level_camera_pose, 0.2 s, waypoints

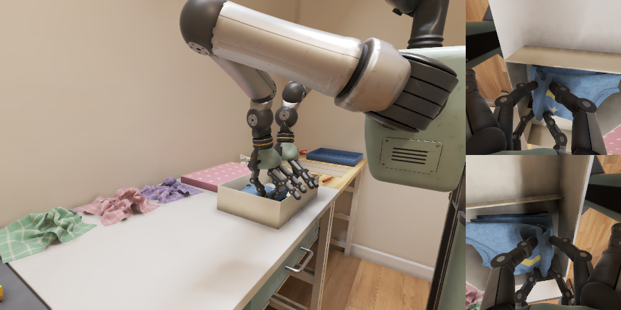R 184 264 838, 1 98 -19, 83 -12 -55, 17, tips 0 -18 145, 23 102 129, 0 17 147, -23 102 129. L 124 264 760, 19 98 7, -81 12 58, 17, tips 0 18 145, 23 -102 129, 0 -17 147, -23 -102 129. Base. Camera 352, 1 19 98, 100 -5 0
R546566460501598481583488445017t500500500i500500500m500500500r500500500 L531566440519598507419512558017t500500500i500500500m500500500r500500500 B500500500

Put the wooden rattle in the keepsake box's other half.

R546561460501598481583488445017t500499500 L531561439520598507419512558018t500501500
